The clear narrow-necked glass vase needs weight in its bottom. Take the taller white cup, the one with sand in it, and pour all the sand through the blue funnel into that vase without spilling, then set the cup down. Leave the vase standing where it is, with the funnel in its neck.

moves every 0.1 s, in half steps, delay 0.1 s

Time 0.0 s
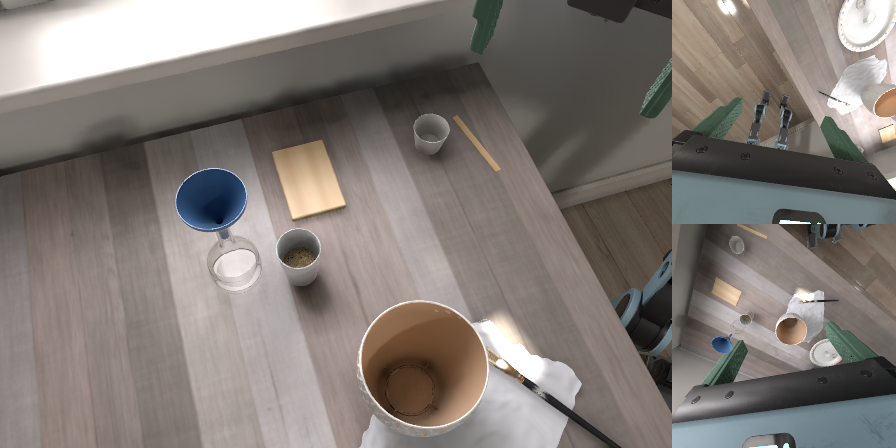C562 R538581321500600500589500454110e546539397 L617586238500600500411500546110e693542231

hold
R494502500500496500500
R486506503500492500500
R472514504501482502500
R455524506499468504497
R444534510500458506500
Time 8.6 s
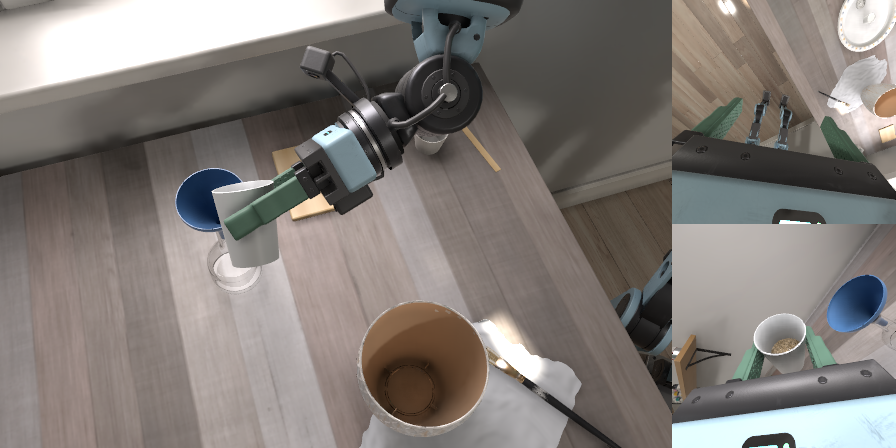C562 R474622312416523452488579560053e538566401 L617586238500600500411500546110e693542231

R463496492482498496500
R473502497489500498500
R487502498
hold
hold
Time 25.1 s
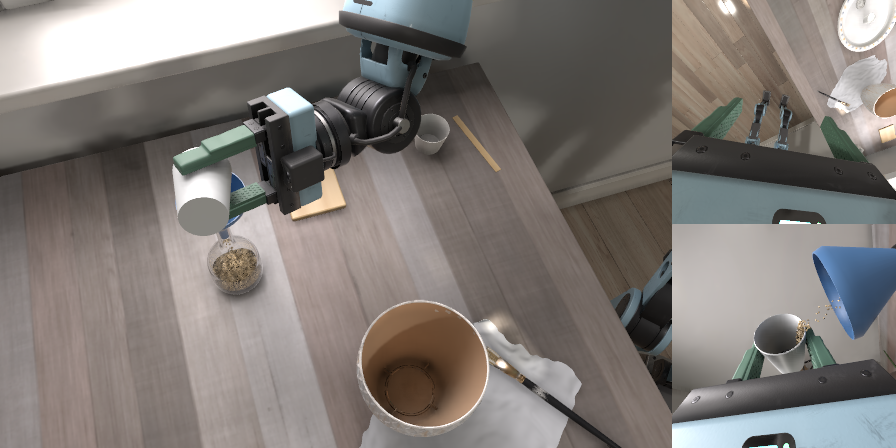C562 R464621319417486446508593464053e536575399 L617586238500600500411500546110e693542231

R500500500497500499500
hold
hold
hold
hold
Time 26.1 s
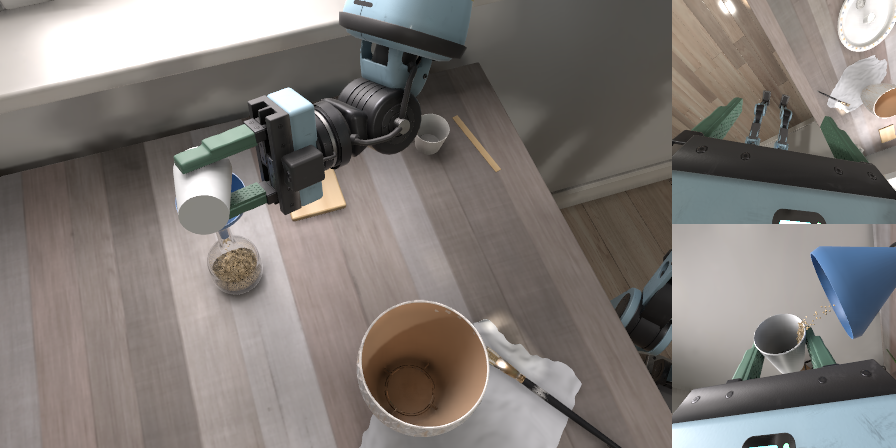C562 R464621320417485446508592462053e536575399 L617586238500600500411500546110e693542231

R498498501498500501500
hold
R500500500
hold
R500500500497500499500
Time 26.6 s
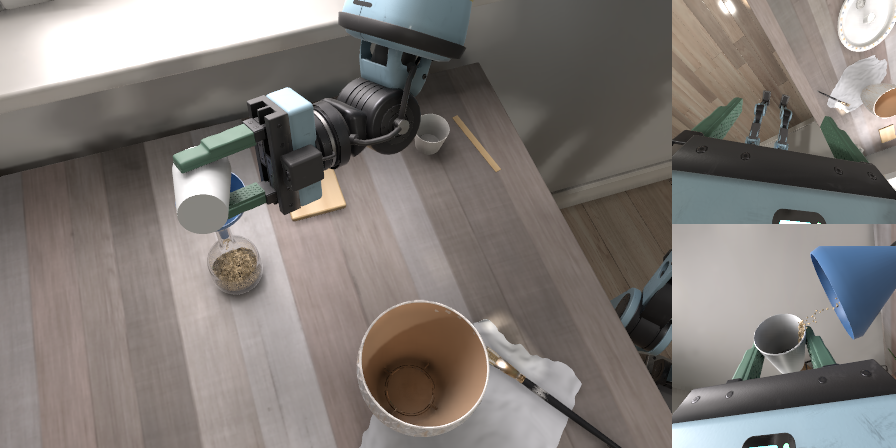C562 R464620320417485447508592461053e536575399 L617586238500600500411500546110e693542231

hold
hold
hold
R501500502
R501500502498500501500
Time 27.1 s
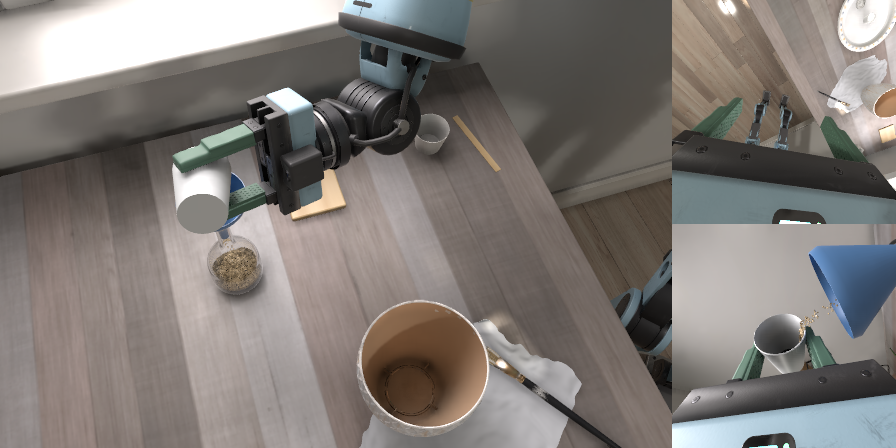C562 R464621320417485447509591460053e536575399 L617586238500600500411500546110e693542231

hold
hold
R500500500499500498500
hold
hold
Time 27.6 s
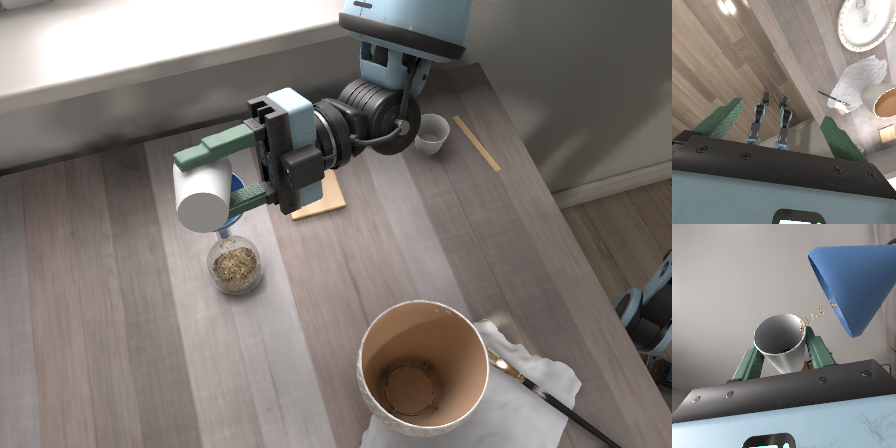C562 R464621320417485447509591459053e536575399 L617586238500600500411500546110e693542231

R500498500498500501500
hold
hold
R500500500497500499500
hold
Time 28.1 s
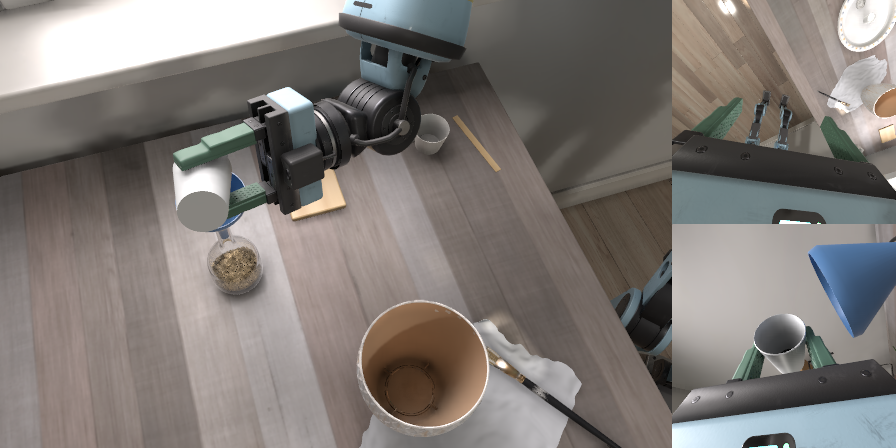C562 R464620320417484447509590458053e536575399 L617586238500600500411500546110e693542231

hold
hold
hold
R499500503498500501500
hold
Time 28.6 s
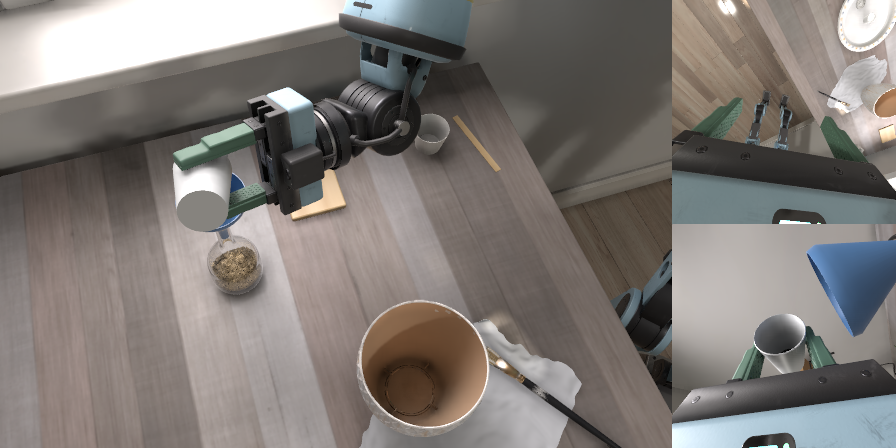C562 R464620320417484447509590457053e536575398 L617586238500600500411500546110e693542231

hold
R500500500499500498500
R500500500497500499500
hold
hold
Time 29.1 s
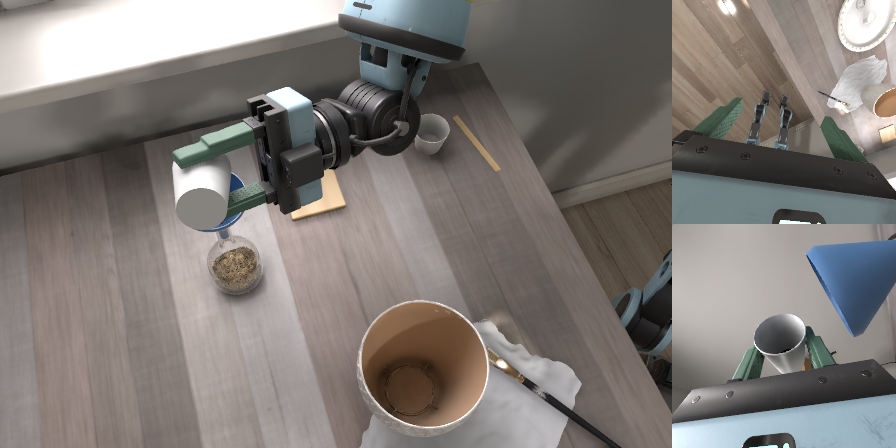C562 R464620320417483448510589456053e536575398 L617586238500600500411500546110e693542231

R500500500497500499500
R501500502
hold
R500500500498500501500
R500500500
R501500502497500499500
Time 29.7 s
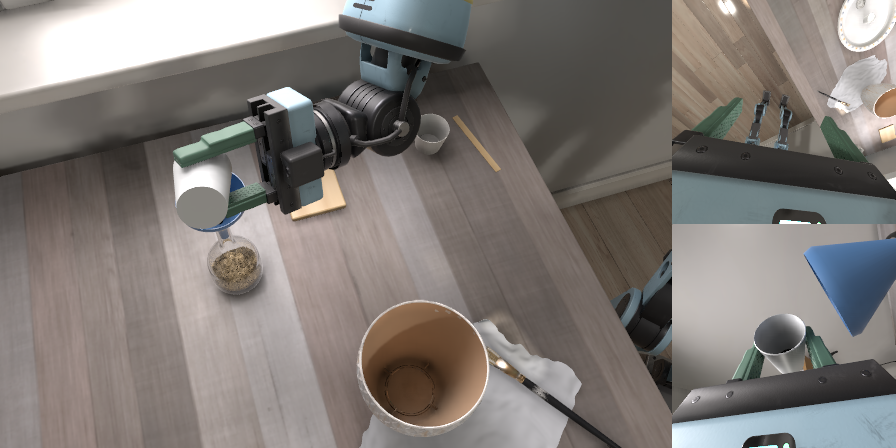C562 R464620320417482448510588454053e536576398 L617586238500600500411500546110e693542231

R499500503497500499500
R498500501496500499500
R500500500
R501500502497500499500
R501500502497500499500
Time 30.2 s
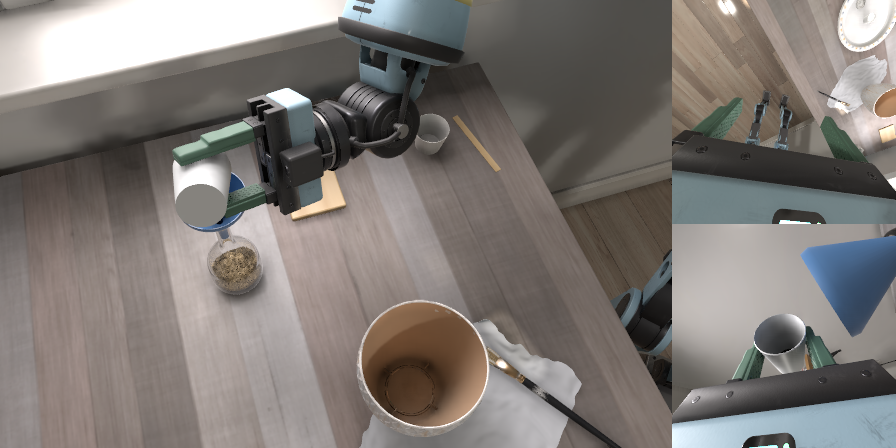C562 R464620321416481448510587452053e535576398 L617586238500600500411500546110e693542231

R500500500496500499500
R500500500
hold
hold
hold
R504492494509500501500
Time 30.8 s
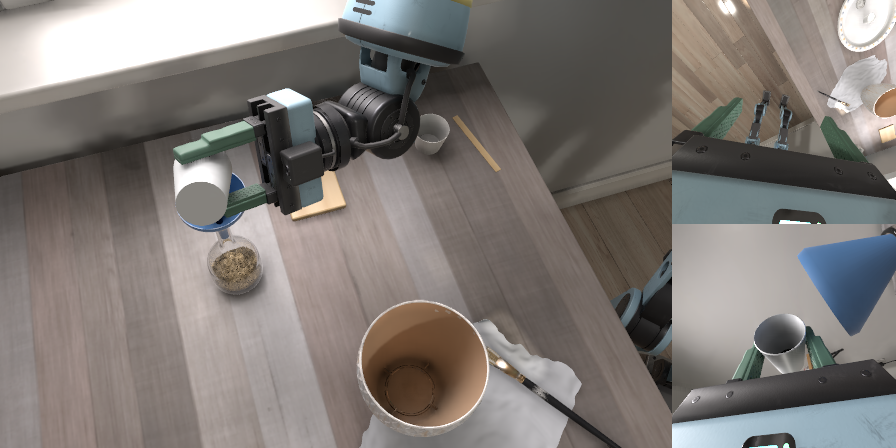C562 R464620321416481449511586449053e535576398 L617586238500600500411500546110e693542231

R510486488518500504500
R520484484525500506500
R528484483532500507500
R531490485535500508500
R530496489537500508500e512484517
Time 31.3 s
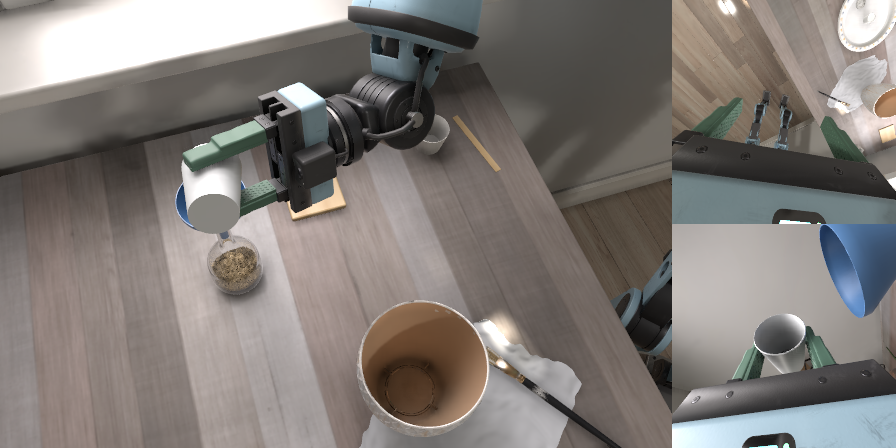C562 R468617318417487446507594466053e537572400 L617586238500600500411500546110e693542231

R530504493536500506500
R531508497534500507500
R530512500535500508500
R529524504537500508500
R526526507537500508500
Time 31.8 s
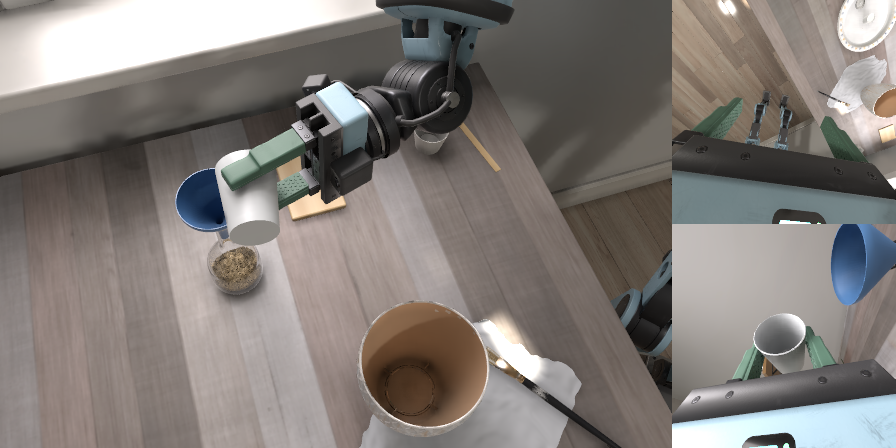C562 R476618316417501444500600500053e539568403 L617586238500600500411500546110e693543231

R526530507536500506500
R524534508536500506500
R522536509535500508500
R521540511535500508500
R517542513536500506500
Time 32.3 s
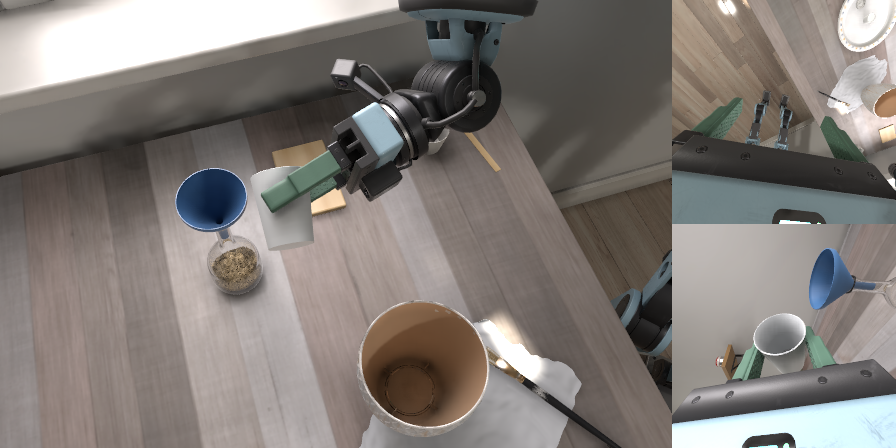C562 R483627319417514446493594534053e539566403 L617586238500600500411500546110e693543231

R515542512536500506500
R515546512537500508500
R513546512537500508500
R509544514536500506500
R507544512536500506500
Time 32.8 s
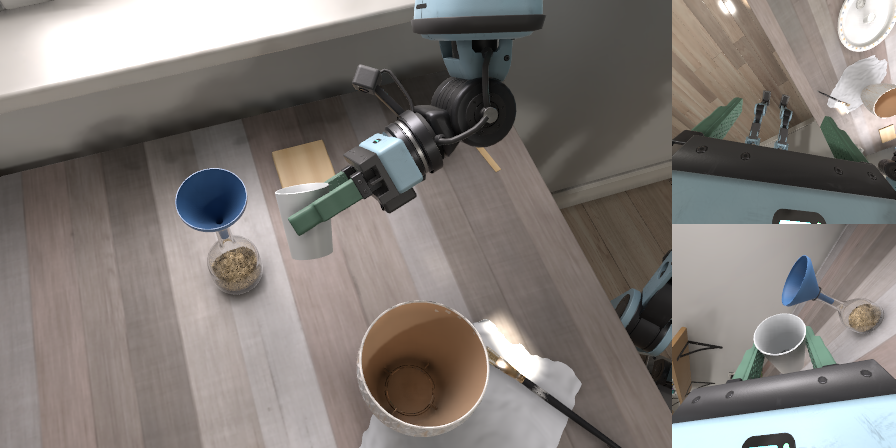C562 R488639322415526453487575564053e538568401 L617586238500600500411500546110e693543231

R504544511535500508500
R503544509535500508500
R500542511536500506500
R499542509536500506500
R499540509537500508500
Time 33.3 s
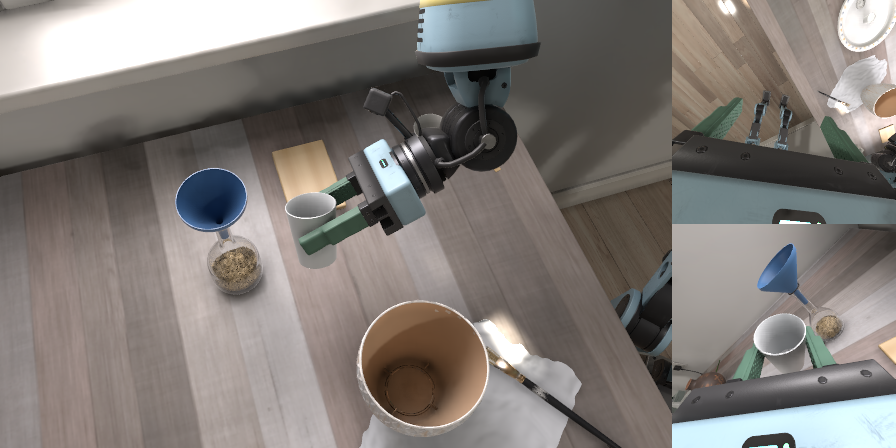C562 R489651325414535463483548586053e535575398 L617586238500600500411500546110e693543231

R495538508537502508500
R492536507535502508500
R493536505534500507500
R493536505534500507500
R489544504527500505500
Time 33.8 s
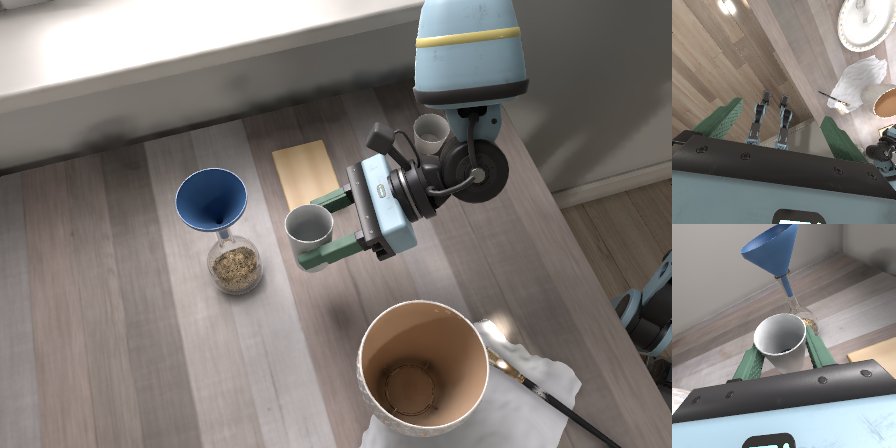C562 R487662327411539476481515597053e534585394 L617586238500600500411500546110e693543231

R484554504518500502500
R484554502509500501500
R489546500
R494532500
R498520501
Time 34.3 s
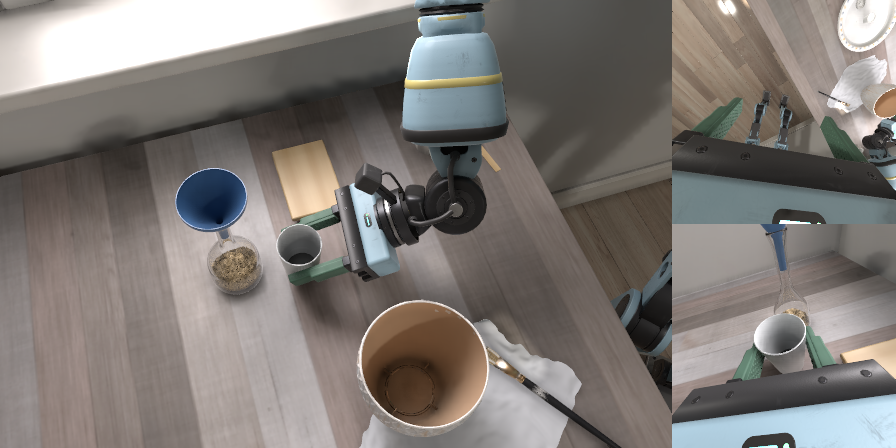C562 R484675328410539482481500598053e533596389 L617586238500600500411500546110e693543231

R500510500
hold
hold
R500500500500500500526
hold
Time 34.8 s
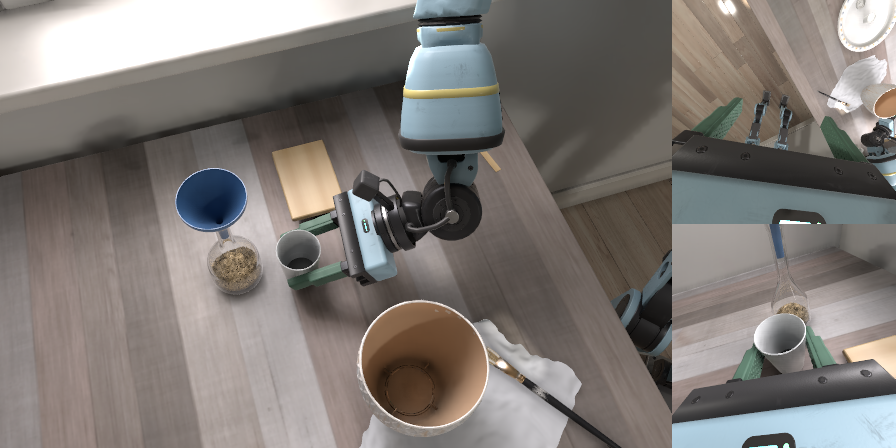C562 R484678328410539482481500598053e534598389 L617586238500600500411500546110e693543231

hold
hold
R503498501500500500526
R518492504
R537480508
